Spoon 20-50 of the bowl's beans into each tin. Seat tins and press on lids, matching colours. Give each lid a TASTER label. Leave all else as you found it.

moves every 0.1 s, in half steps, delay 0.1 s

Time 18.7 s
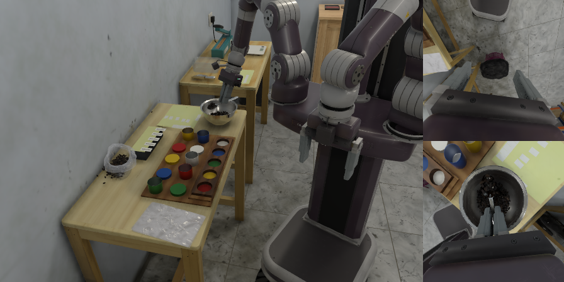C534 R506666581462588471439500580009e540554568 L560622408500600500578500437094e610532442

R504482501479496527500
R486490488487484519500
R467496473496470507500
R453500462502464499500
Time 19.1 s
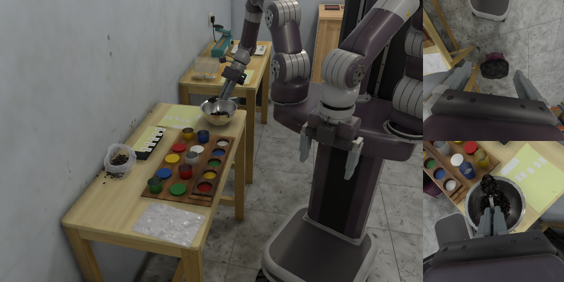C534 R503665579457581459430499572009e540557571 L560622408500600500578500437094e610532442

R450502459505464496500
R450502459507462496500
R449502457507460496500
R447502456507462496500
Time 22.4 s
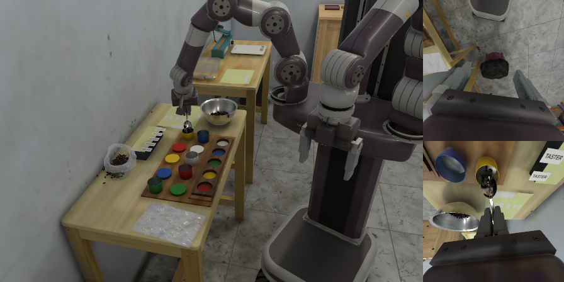C534 R468665554494583555401500490009e507557520 L559622408500600500578500437094e610532442

R500480485526490504500
R501470491518492503500
R507454502506500500500
R512444513496510501500
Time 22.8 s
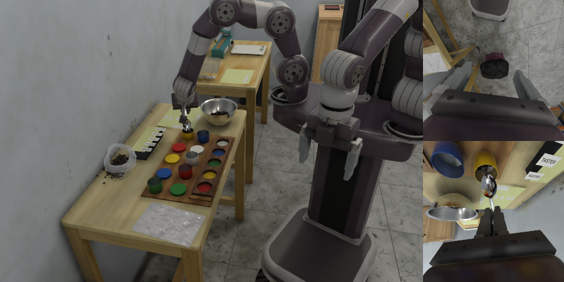C534 R468660552489575566401500484009e510556516 L559623408500600500578500437094e610532442

R522454525490522501500
R531470532488532502500
R533482534488534502500
R533488532489534504500
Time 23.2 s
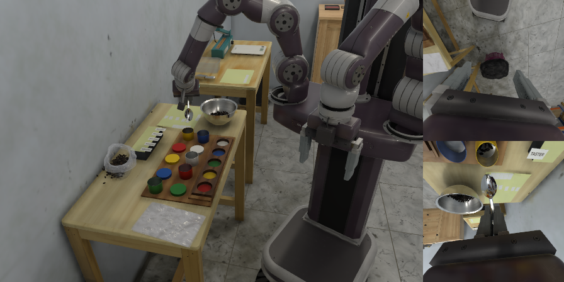C534 R473651558501580560400498505009e514550521 L559622408500600500578500437094e610532442

R535490531489536504500
R534490529489536504500
R534490529489534504500
R536490529488534502500
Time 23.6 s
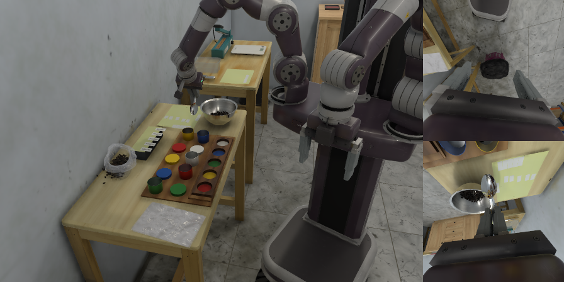C534 R479650564512585552404497528009e516547527 L559622408500600500578500437094e610532442

R540490528490534501500
R540492528490534503500
R542496527491534505500
R546498528491534505500
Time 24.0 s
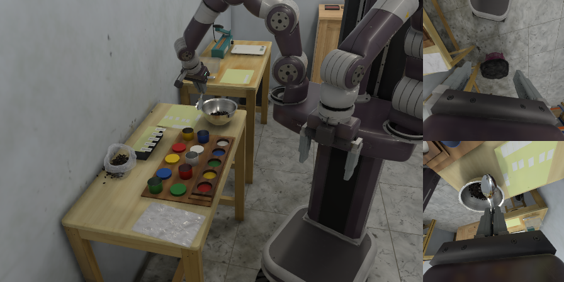C534 R487649570523589540415498552009e519546533 L559622408500600500578500437094e610532442

R551500528491534505500
R555504529491534505500
R559510528491532505500
R554512525493528504500
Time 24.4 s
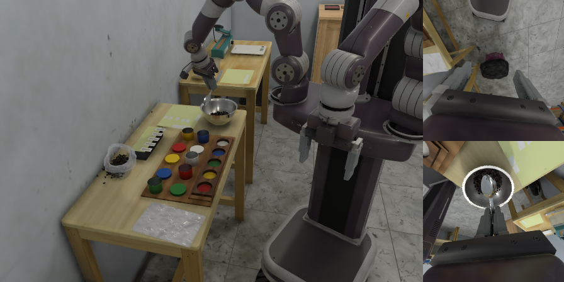C534 R500650578528593525434500575009e524545540 L560622408500600500578500437094e610532442

R534506515499516502500
R514500504501506502500
R504498499
R502498499
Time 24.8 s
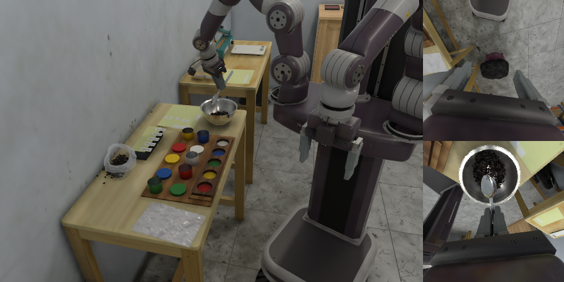C534 R504651580528593522439500580009e526545541 L560622408500600500578500437094e610532442

hold
hold
hold
R518512503505500494500
R536526508509500489500e485512511
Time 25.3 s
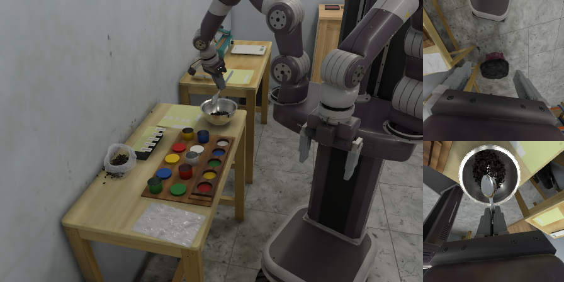C534 R506652580530593523440500580009e525546542 L560622408500600500578500437094e610532442

R550536512512500486500
R552542511514498483500
R538548507516498478500
R521552500516500478500
